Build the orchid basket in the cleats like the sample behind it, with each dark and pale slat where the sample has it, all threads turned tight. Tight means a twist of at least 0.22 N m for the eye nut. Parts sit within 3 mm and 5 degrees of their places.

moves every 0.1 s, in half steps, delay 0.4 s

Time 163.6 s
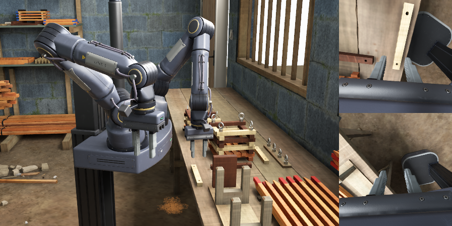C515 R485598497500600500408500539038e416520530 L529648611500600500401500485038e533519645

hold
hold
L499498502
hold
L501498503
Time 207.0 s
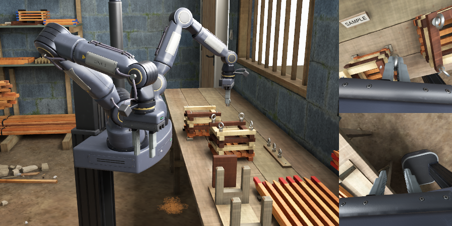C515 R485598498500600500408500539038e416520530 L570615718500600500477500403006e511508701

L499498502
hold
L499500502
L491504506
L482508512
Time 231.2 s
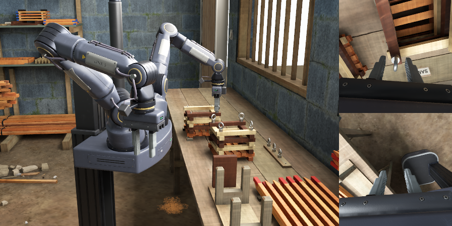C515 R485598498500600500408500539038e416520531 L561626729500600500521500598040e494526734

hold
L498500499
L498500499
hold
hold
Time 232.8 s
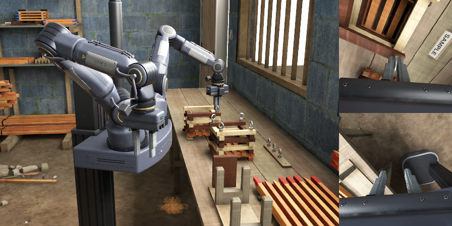C515 R485598498500600500408500539038e416520531 L561626729500600500597500526006e492531739

L498500499500608500500
L498498499500608500500e491532518
L498498499500608500500
L500498500500606500500e495532516
L500498500500610500500
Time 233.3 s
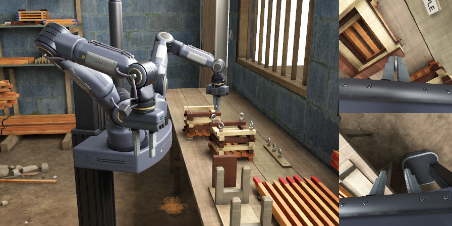C515 R485598498500600500408500539038e416520531 L561626729500600500572500430006e489540744

L499498502500610500500e496532514
L499498502500594500500
L498498499500574500500
L498498499500554500500e498516506
L498498499500540500500
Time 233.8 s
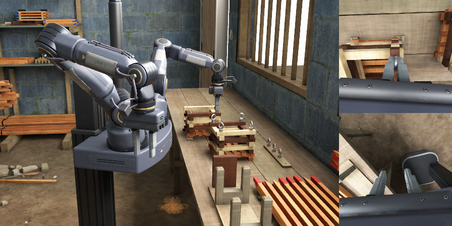C515 R485598498500600500408500539038e416520531 L561626729500600500478500402006e488549748

L499498502500526500500
L498498499500498500500
hold
hold
hold
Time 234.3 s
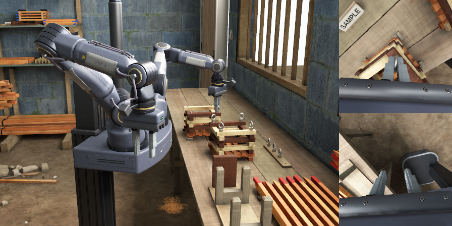C515 R485598498500600500408500539038e416520531 L561626729500600500436500423006e487552750

hold
L498498499500524500500
L498498499500548500500e498516506
L500498500500538500500
hold
hold
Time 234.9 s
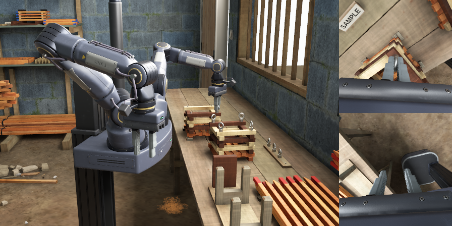C515 R485598498500600500408500539038e416520531 L561626729500600500434500425006e487552750

L500498500500504500529
hold
hold
hold
hold
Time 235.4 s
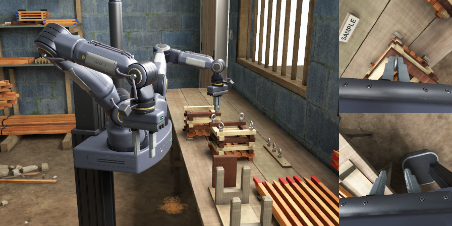C515 R485598498500600500408500539038e416520531 L561626729500600500423500436007e487554750

hold
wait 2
L500476500
L501452498
L514438485500504500500
L534438470500510500500e534480488
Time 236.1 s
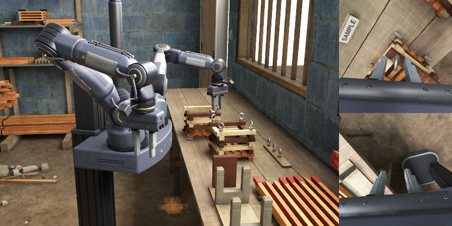C515 R485598498500600500408500539038e416520531 L561626729500600500422500437036e487554750

L555460452500514500500e563496488
L569484437500516500500e585508486
L578496431500520500500e596514481
L575500432500520500500e595518475
L575498432500518500500e591520470
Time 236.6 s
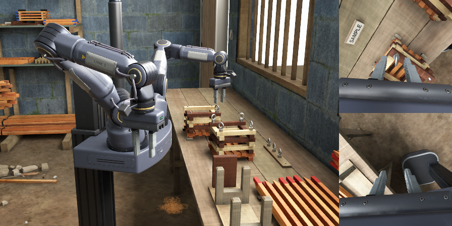C515 R485598498500600500408500539038e416520531 L566613724500600500419500441036e494548747

L576498430499520497500e590520463
L575500432499520497500e585518457
L576502430500520500500e588524449
L573516435500518500500e581532448
L567538441501516498500e570538450
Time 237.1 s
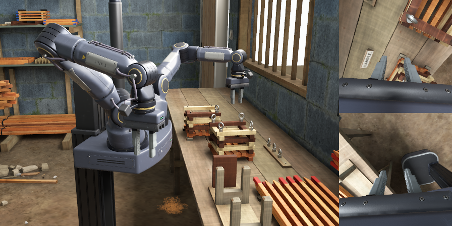C515 R485598498500600500408500539038e416520531 L587612706500600500410500456036e520553740

L557556449499514497500e559544457
L552572453499514497500e553550458
L549578458501512498500e547552457
L546578458501512498500e545550453
L545574460498512499500e541548451
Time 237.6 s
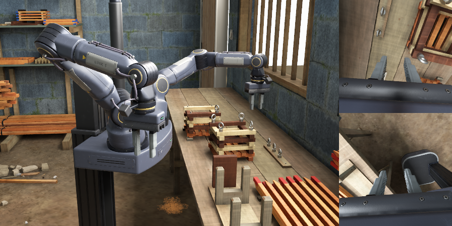C515 R485598498500600500408500539038e416520531 L608618688500600500404500473036e542562726

L539564466498510499500e535544453
L529552474501508498500e525536461
L519538481501506498500
L510518492
L502504497
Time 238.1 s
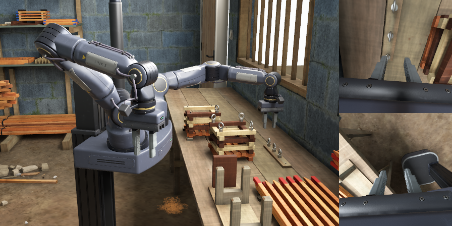C515 R485598498500600500408500539038e416520531 L621639677499600500401499484036e554576713

hold
hold
hold
hold
hold
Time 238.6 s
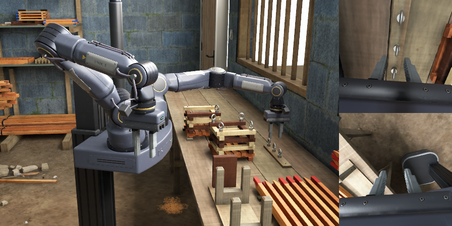C515 R485598498500600500408500539038e416520531 L625646673500600500401500488036e556579709

L498496503
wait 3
L497514493
L494530487500502500500
L496544488
L497550493
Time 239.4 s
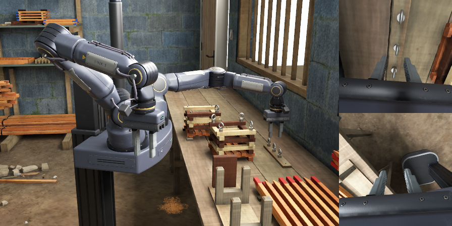C515 R485598498500600500408500539038e416520531 L625645673500600500401500488036e556579710

L498544499
L499532502e499526497
L499518502
hold
hold
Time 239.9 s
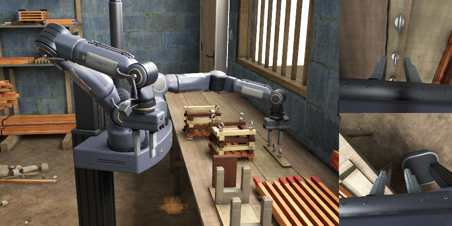C515 R485598498500600500408500539038e416520531 L624657671500600500401500489036e557584708

hold
L497498501500500500465
hold
hold
hold
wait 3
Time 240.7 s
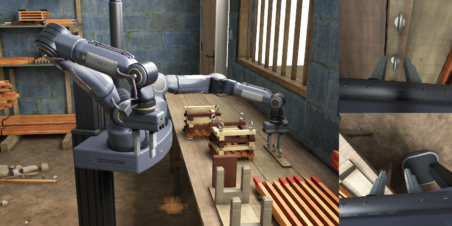C515 R485598498500600500408500539038e416520531 L624659671500600500401500489035e556586708

hold
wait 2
L499474502
L498448503500498500500
L489426514500492500500
L477418528500484500500e478456538
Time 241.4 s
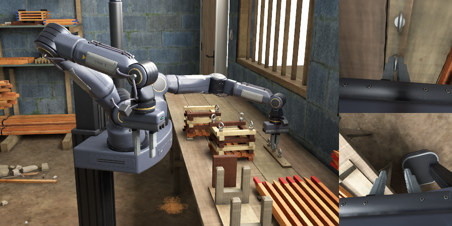C515 R485598498500600500408500539038e416520531 L624659671500600500401500489006e556586708

L463426550500474500500
L451438568499466502500
L446450577499460502500
L443458577499458502500e442464565
L441468581500456500500e434474565
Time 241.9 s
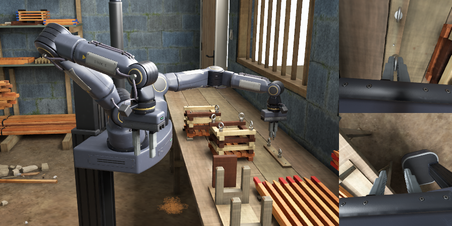C515 R485598498500600500408500539038e416520531 L620641677501600501403501477006e552575716

L438476584500454500500
L440480582499456502500
L438480584499454502500
L438482584500454500500e425474542
L438480584500456500500e424476537
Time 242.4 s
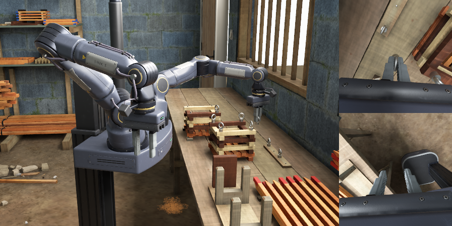C515 R485598498500600500408500539038e416520531 L604631699500600500420500440006e534566734

L437480583500456500500e424472529
L438480584500454500500e425470523
L438480584500454500500e429472518
L438480584499454502500e429474514
L438480584502454501500e432476509
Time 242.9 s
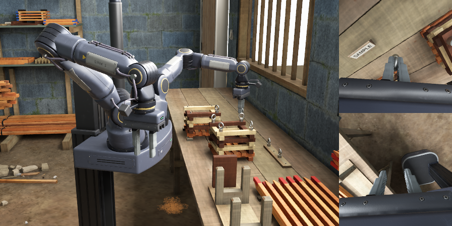C515 R485598498500600500408500539038e416520531 L587626722500600500453500412006e513557745

L441480581502456501500
L442482579500458500500
L449484572500462500500
L460488555500470500500
L471490538500478500500
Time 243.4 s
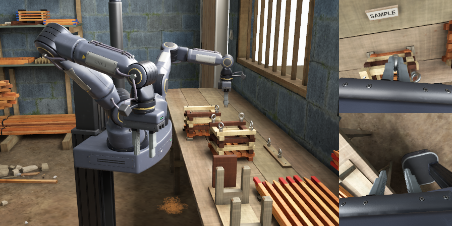C515 R485598498500600500408500539038e416520531 L571621745500600500495500400006e493550748

L485494519
L494498506502498501500
Le501506503
L501498498
hold
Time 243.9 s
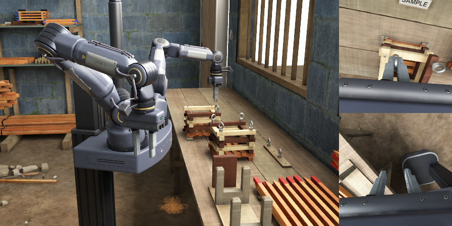C515 R485598498500600500408500539038e416520531 L561618758500600500519499402006e484546748

L499498502
L492504509
L485508519
L482514524
L485518524
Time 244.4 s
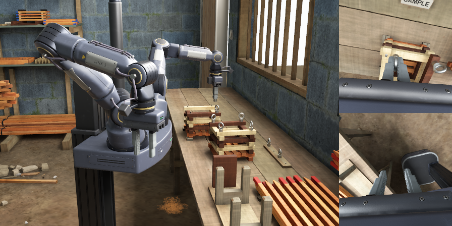C515 R485598498500600500408500539038e416520531 L561618758500600500519500402006e484547748

L490518515
L495516504
L498514499
L498510499
L500508500
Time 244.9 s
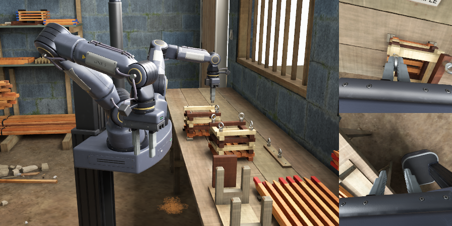C515 R485598498500600500408500539038e416520531 L557622764500600500519500402006e482549749

L500510500
hold
L500504500500506500500
L500504500500546500500e496518507
L498504499500588500500
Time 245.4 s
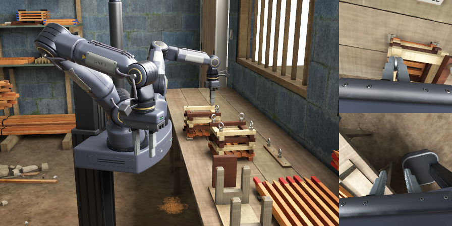C515 R485598498500600500408500539038e416520531 L557625764500600500519500402006e482550749

L498504499500608500500e495526508
L498504499500612500500
L498504499500612500500e495526508
L498504499500612500500
L498504499500612500500e497524508
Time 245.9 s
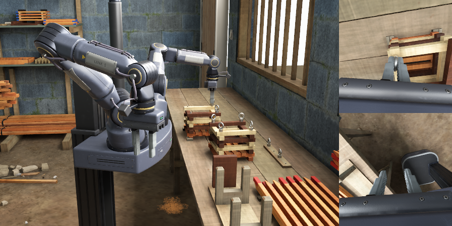C515 R485598498500600500408500539038e416520531 L557625764500600500466500406006e481554751

L498504499499604502500
L498504499499566502500
L498504499500524500500
hold
hold
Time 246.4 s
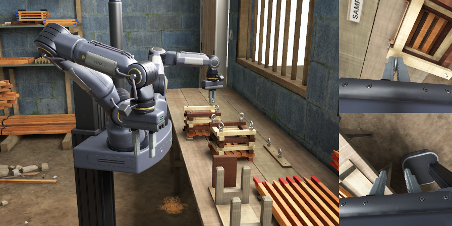C515 R485598498501600500408500539038e416520531 L557625764500600500402500480006e480559752

L500500500
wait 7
L500500500500500500528
hold
hold
hold
hold
hold
L496498495500498500500
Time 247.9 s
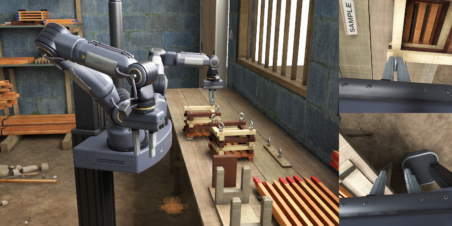C515 R485598498500600500408500539038e416520531 L557625764500600500400500491006e480559752

L491498480500490500500
L487498468500482500500
L485498469500478500500
L482498476500476500500
L479498484500476500500
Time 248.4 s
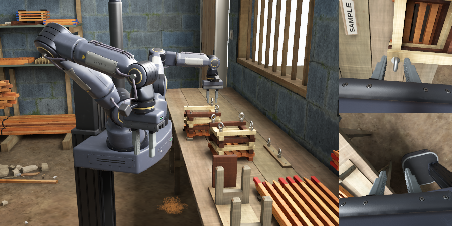C515 R485598498500600500408500539038e416520531 L557625763500600500401500489034e480559752

L475500491499476502500e478496498
L475500503497478501500
L478500512500478500500
L483500520500476500500
L486500525500476500500
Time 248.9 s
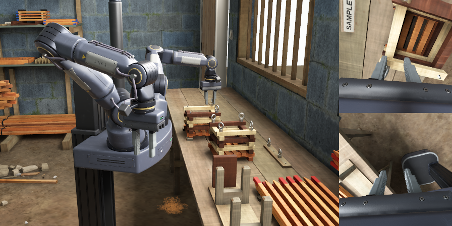C515 R485598498500600500408500539038e416520531 L553625757500600501405500468035e475555751

L490500530500476500500
L500500526500476500500
L510500518502476501500
L518498512502478501500
L525498509500478500500e526508505
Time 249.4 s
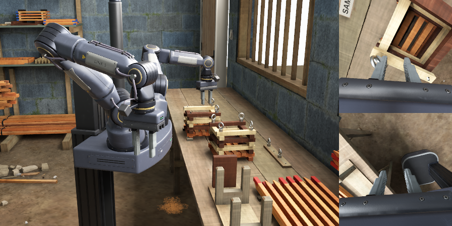C515 R485598498500600500408500539038e416520531 L548625761500600500414500449034e472554750

L531498501500478500500e526510505
L531500489500476500500
L532500480501476498500
L529500474501478498500
L525498469500478500500
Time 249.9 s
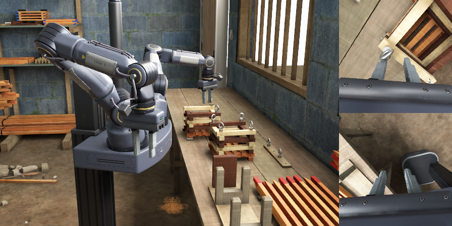C515 R485598498501600500408500539038e416520531 L552625765500600499428499431034e477555751

L512498470500478500500
L502500471500478500500
L494500472500478500500
L486498477498478499500e487494499
L478498486498478499500
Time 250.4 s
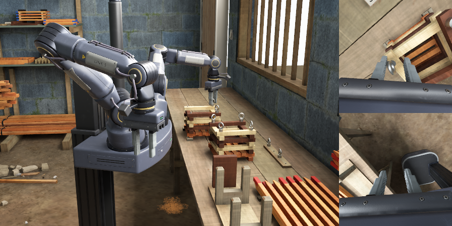C515 R485598498500600500408500539038e416520531 L559625759500600500445500417035e483553751

L473500494500476500500
L472500503500476500500
L472500510499478502500
L475498517499476502500
L485498519500476500500
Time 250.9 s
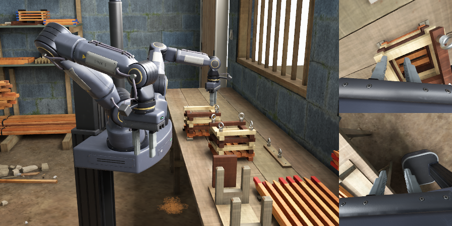C515 R485598498500600500408500539038e416520531 L557625754500600500464500407035e479550749

L495500523500476500500e497504501
L504500524500478500500e505508503
L514500523502478501500e517506504
L523500520502476501500
L531500511500478500500
